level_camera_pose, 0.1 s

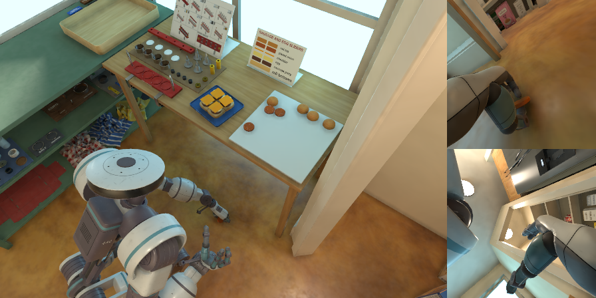R -90 1150 335, 16 -81 56, 53 -42 -74, 119, tips 21 -14 152, 30 130 154, 6 130 154. L -107 1992 728, 3 100 -2, -90 3 44, 13, tips 24 -34 133, 26 -81 136, 9 -54 92. Base. Camera 1998, -4 83 55, 100 5 0
R477787334516419556553458426119t500500500i500500500m500500500 L473998432503600498410503544013t500500500i500500500m500500500 B500500500

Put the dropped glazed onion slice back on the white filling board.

R477787334515419556553458426119 L474997432503600498410503544010t500498500i500502500m500500501
